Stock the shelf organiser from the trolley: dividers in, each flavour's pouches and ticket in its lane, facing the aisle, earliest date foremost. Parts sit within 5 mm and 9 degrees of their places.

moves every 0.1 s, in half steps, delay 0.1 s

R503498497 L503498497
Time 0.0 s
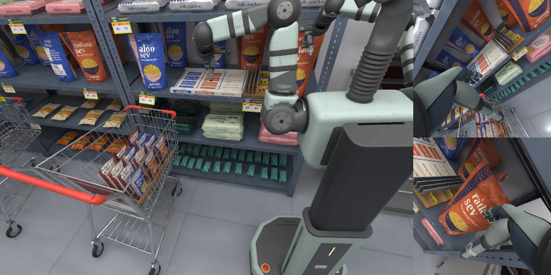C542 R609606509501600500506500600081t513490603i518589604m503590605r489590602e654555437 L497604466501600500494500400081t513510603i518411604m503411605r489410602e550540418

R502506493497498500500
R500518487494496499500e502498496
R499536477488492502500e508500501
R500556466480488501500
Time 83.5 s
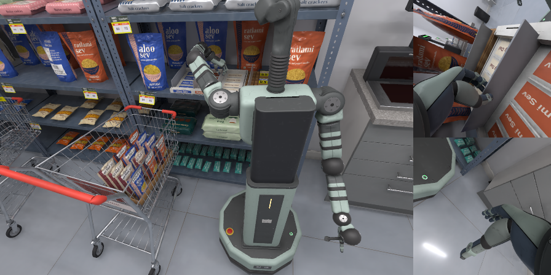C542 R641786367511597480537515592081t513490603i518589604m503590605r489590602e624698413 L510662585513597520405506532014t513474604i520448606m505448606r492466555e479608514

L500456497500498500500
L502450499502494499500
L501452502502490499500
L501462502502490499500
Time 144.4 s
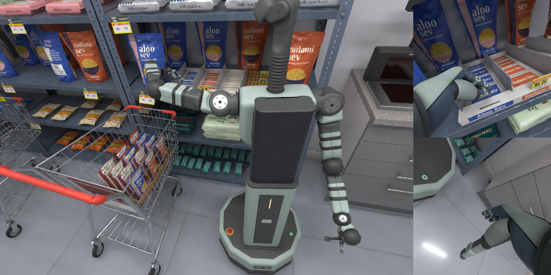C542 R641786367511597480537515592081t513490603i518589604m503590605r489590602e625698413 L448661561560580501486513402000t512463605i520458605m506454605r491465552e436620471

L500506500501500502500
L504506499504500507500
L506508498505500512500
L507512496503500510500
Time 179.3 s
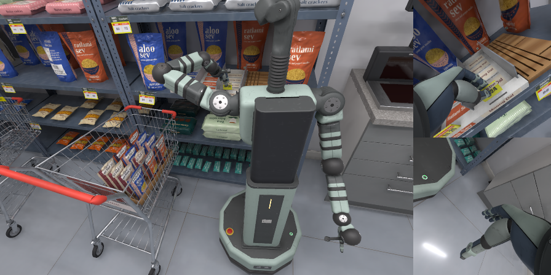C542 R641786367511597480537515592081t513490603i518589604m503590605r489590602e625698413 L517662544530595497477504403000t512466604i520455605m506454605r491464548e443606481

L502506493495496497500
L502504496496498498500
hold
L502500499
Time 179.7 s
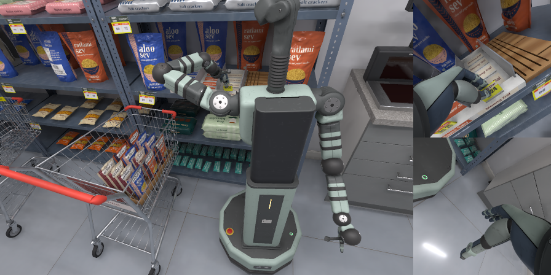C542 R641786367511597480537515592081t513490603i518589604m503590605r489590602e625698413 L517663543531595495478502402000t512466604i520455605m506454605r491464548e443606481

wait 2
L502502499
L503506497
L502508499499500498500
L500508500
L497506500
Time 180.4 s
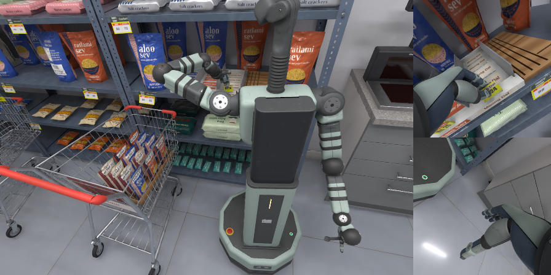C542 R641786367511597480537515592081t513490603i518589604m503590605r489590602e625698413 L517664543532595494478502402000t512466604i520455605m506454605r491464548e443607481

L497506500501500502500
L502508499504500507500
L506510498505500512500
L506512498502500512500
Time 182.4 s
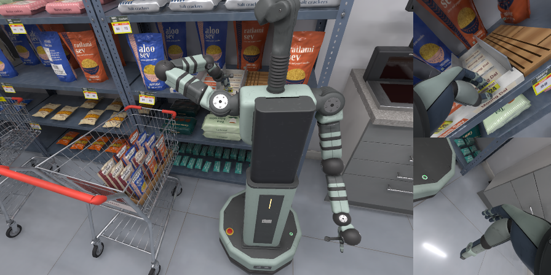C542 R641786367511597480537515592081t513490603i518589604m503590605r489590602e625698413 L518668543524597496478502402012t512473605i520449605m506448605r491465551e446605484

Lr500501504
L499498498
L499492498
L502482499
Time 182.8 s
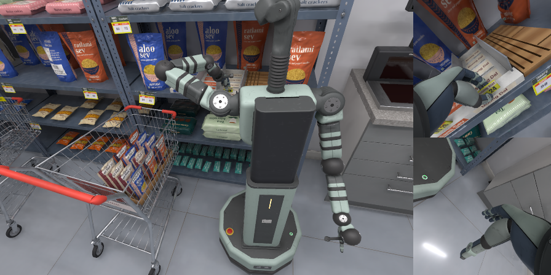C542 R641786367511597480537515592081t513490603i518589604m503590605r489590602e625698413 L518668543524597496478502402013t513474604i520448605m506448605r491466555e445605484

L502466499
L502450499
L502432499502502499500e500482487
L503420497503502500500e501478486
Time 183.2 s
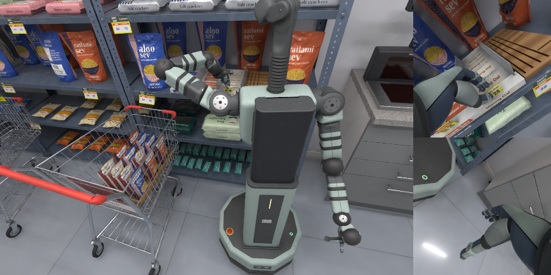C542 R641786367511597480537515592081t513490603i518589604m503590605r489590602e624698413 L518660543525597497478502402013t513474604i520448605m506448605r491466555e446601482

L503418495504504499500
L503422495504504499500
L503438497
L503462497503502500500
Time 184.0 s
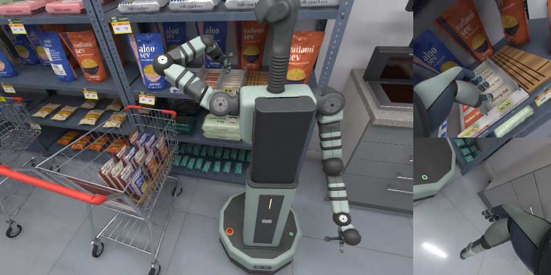C542 R641786367511597480537515592081t513490603i518589604m503590605r489590602e625698413 L518639542526597500475506403013t513474604i520448605m506448605r491466555e447596478

B501501504
B505504515
B510509531
B515515546
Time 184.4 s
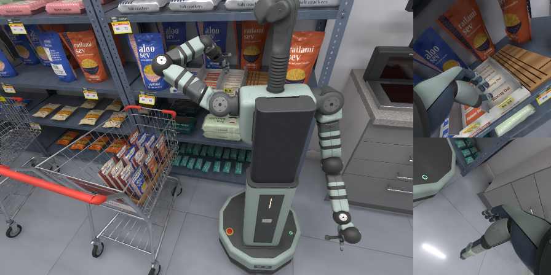C542 R642786373512597480533515593081t513490603i518589604m503590605r489590602e623698418 L512639542525597501479506402013t513474604i520448605m506448605r491466555e443596475

B519519557
B522521566
B523522571
B522522570
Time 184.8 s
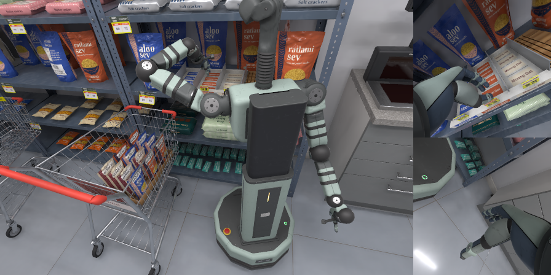C542 R643786399516597483515515598081t513490603i518589604m503590605r489590602e616698440 L482640542525597505498506400013t513474604i520448605m506448605r491466555e428596462

B520521566
B518518556
B514514545
B510509531
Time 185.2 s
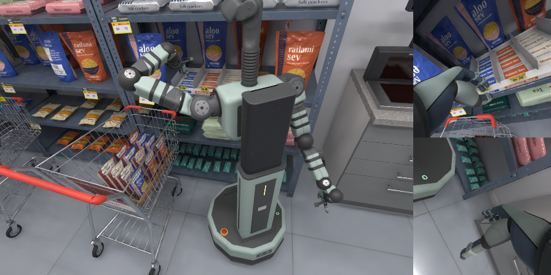C542 R638786422519597486498515599081t513490603i518589604m503590605r489590602e605698458 L456640535524597510515506401013t513474604i520448605m506448605r491466555e416596448

B504504514
hold
hold
hold
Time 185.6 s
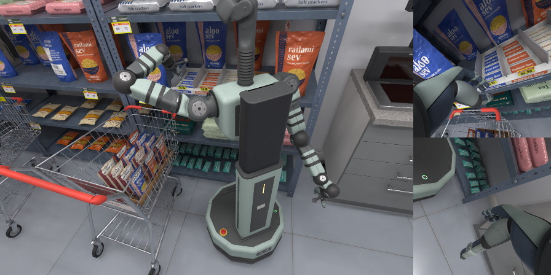C542 R638786425519597486495515599081t513490603i518589604m503590605r489590602e604698460 L453639533523597510517506402013t513474604i520448605m506448605r491466555e415596445

hold
hold
R500502500 L500502500
R502514499e500514500 L502512499e500514500
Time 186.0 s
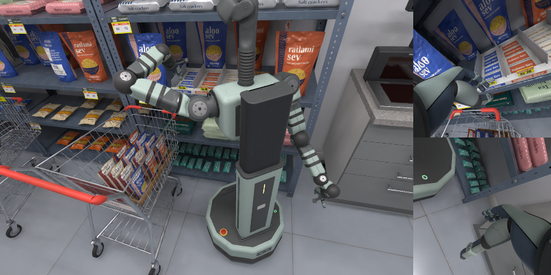C542 R638786425519597486495515599081t513490603i518589604m503590605r489590602e604698460 L453640534523597510517506402013t513474604i520448605m506448605r491466555e415596445

R502530499e500532500 L502528499e500530500
R500544500e499542498 L502544499e500544500
R500552500e500540490 L501552502e498546501
R500552500e501538489 L501552502e498546501
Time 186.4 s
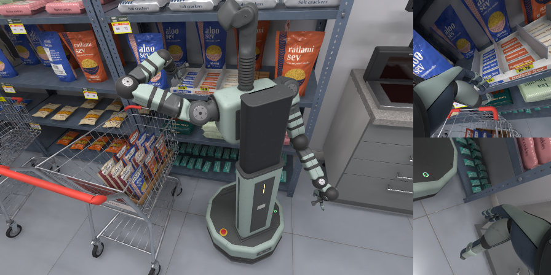C542 R638795425519597486495515599081t513490603i518589604m503590605r489590602e603705459 L453648534523597510517506402013t513474604i520448605m506448605r491466555e415604445

R500544500e500540497 L502544499e500542500
R502540499e501542502 L502538499e500540500
R502536499e501544507 L502534499e502540499
R501524502e500544516 L500524500e503534500
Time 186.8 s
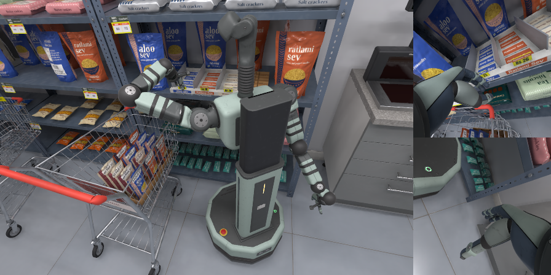C542 R638804425519597486495515599081t513490603i518589604m503590605r489590602e604714459 L453657533523597510517506402013t513474604i520448605m506448605r491466555e415613445

R501510502
R500502500
hold
hold
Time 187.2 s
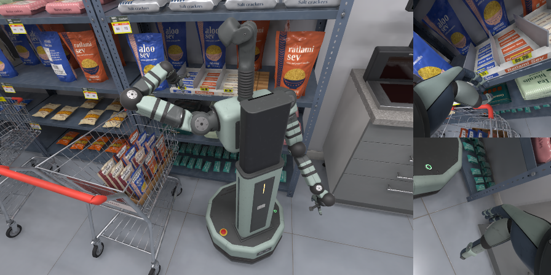C542 R638805425519597486495515599081t513490603i518589604m503590605r489590602e603717460 L453658534523597510517506402013t513474604i520448605m506448605r491466555e415615445

hold
Li500499500
Lt500507501i500491502m500496501r500501503
Lt499519502i500479503m500485503r500502516
Lt500530500i499472500m499476502r499485539
Lt500530497i498473497m498468499r498456544
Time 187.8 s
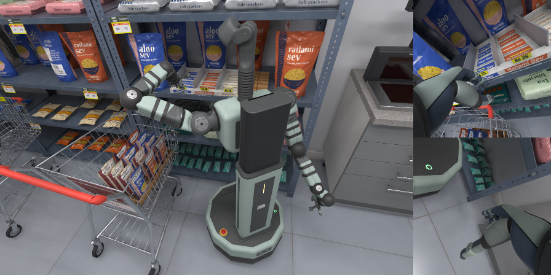C542 R638805425519597486495515599081t513490603i518589604m503590605r489590602e603717460 L453659534523597510517506402035t512484606i520434608m506439607r491469565e415615445

Li498482496r498443530
Lt500511498m499485498
Lr500480499
Lr500493498
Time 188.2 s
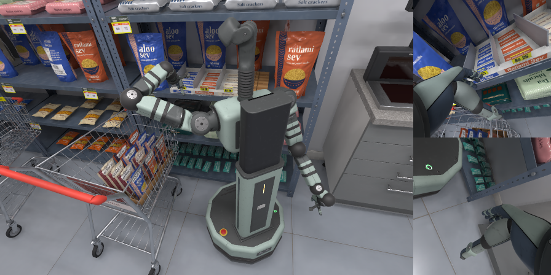C542 R638805425519597486495515599081t513490603i518589604m503590605r489590602e603717460 L453659534523597510517506402081t513510603i518412604m504411605r489414603e415615445

hold
L499500498t500492501i500506501m500503500r500501499
L488504495501500494500t500489501i500510501m500506500r500506500
L471510487503500487500t500487501i500512501m500510500r500509500
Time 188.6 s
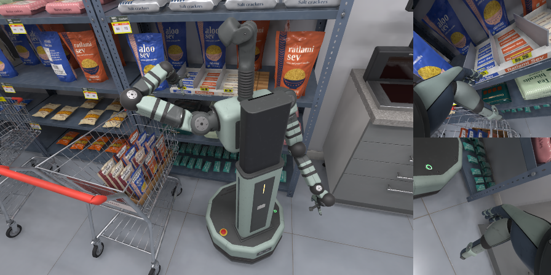C542 R638805425519597486495515599081t513490603i518589604m503590605r489590602e603717460 L452659533525596511517506402077t513504604i518417605m504413605r489413602e414617444

L448520478505500481500t500488500i500511500m500511500r500510500
L432528471505500475500t500488500i500511500m500511500r500511500
L419538465509498470500t500493500i500511500m499511500r500511500
L413546463511494470500t500494500i500505500m499511500r500511500
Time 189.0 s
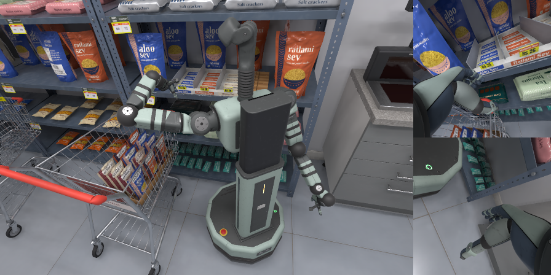C542 R638805425519597486495515599081t513490603i518589604m503590605r489590602e603717460 L439665527541590515519508402050t513491604i518431605m504426605r489426602e409634432

L410552460514490473500t500495500i500505500m500505500r500505500
L413552461513486479500m500505500r500505500
L413552461509480485500t500498500m500501500
L413550461505476491500t500501500r500501500
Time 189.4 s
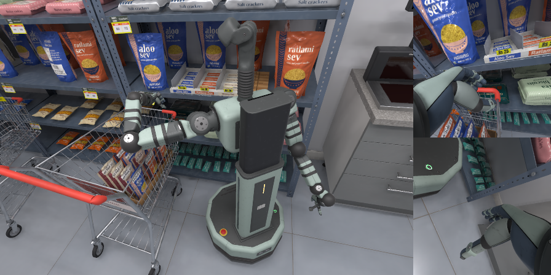C542 R638805425519597486495515599081t513490603i518589604m503590605r489590602e603717460 L420676519553580528531513406040t513487604i518435605m503433605r489434602e411656418

L412544459499472496500t500501500m500501500r500501500
L412542456494470499500t500498500i500502500r500501500
L412538453491470502500t500499500i499500500m500502500
L412534451487468503500i500499500
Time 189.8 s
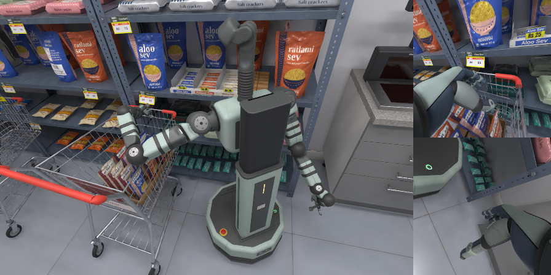C542 R638805425519597486495515599081t513490603i518589604m503590605r489590602e603717460 L401685510548580537551510414038t513486604i518437605m503434605r489435602e415665412

L415530451484468503500i500499500
L417530450483468504500
L417530450481468505500
L415530451479468507500
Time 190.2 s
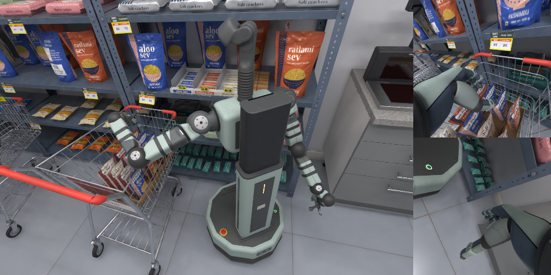C542 R638805425519597486495515599081t513490603i518589604m503590605r489590602e603717460 L382693498537585537570501428039t513486604i518435605m503435605r489435602e416665410

L415530454478470508500
L415532456478470508500
L413538461479472509500
L414542465479474512500
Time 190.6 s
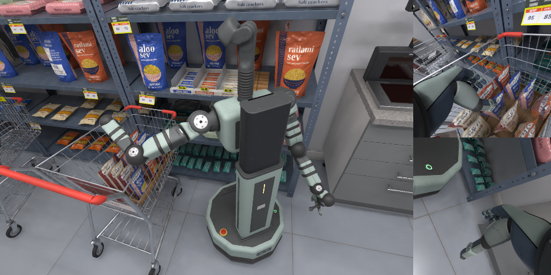C542 R638805425519597486495515599081t513490603i518589604m503590605r489590602e603717460 L365699489527591531582495443039t513486604i518435605m503435605r489435602e415662411

L415544464479476515500
L417544462478478518500
L417542459478482521500
L419540458479484522500
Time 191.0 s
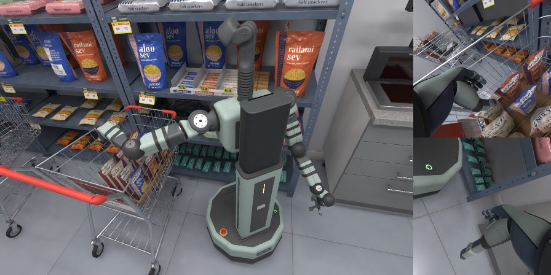C542 R638805425519597486495515599081t513490603i518589604m503590605r489590602e603717460 L344711478510598517592498460039t513486604i518435605m503435605r489435602e411656417

L427540459481488524500
L439542464484492521500
L457542473488494517500
L474536485493496511500
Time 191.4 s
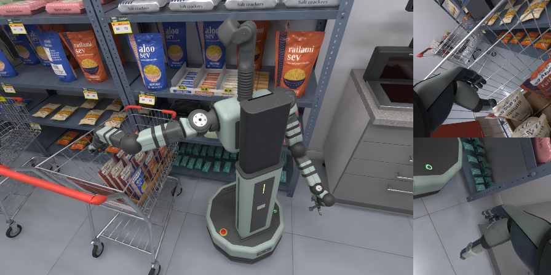C542 R638805425519597486495515599081t513490603i518589604m503590605r489590602e603717460 L330720469495600505594507466039t513486604i518435605m503435605r489435602e410653421

L491528495497498505500
L499518498
L503508500
hold
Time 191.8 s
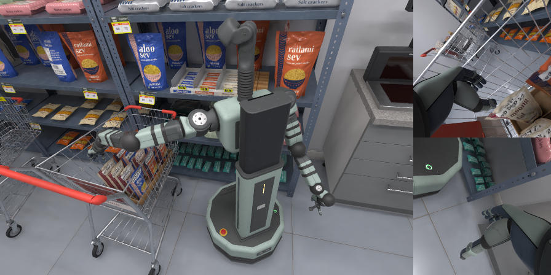C542 R638805425519597486495515599081t513490603i518589604m503590605r489590602e603717460 L328724468492600503594508467039t513486604i518435605m503435605r489435602e409652423

hold
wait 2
L504508499
L506520498
L509536495
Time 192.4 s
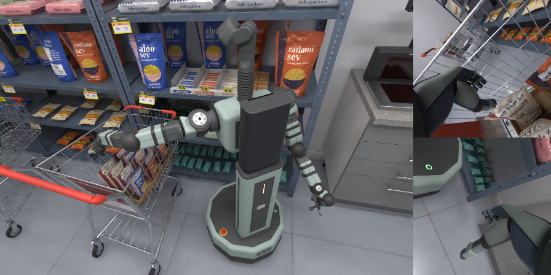C542 R638805425519597486495515599081t513490603i518589604m503590605r489590602e603717460 L329726468492600503594508467039t513486604i518435605m503435605r489435602e409653423

L509546495
L507552496
L506554498
L504554499
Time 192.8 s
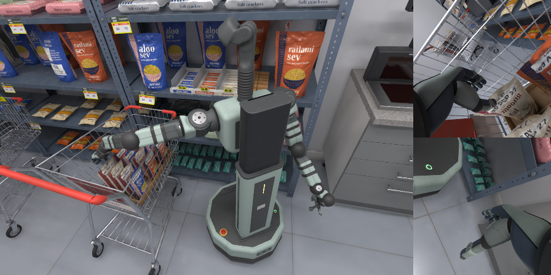C542 R638805425519597486495515599081t513490603i518589604m503590605r489590602e603717460 L330736467492600503594508467039t513486604i518435605m503435605r489435602e408652428

L504554502
L504552502
L504548502
L504536502500500500500
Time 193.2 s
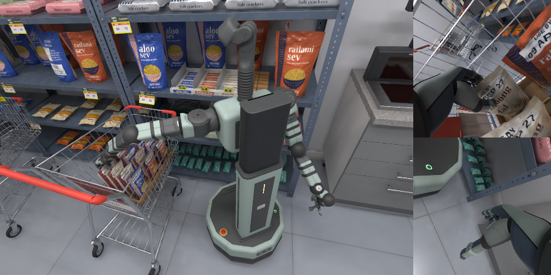C542 R638805425519597486495515599081t513490603i518589604m503590605r489590602e603717460 L330747467492600503594509467039t513486604i518435605m503435605r489435602e407656438

L504522502
L501508502
L500500500500500500500
hold
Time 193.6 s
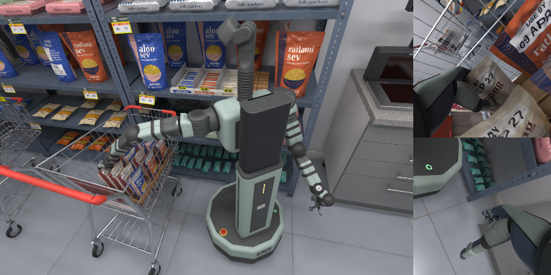C542 R638805425519597486495515599081t513490603i518589604m503590605r489590602e603717460 L330751467492600503594509467039t513486604i518435605m503435605r489435602e407658441

Lt500498500i500502500m500502500r500502500
L503498500t500495500i500505500m500505500r500505500
Li500505500m500505500
Lt500495500i500505500m500505500r500505500
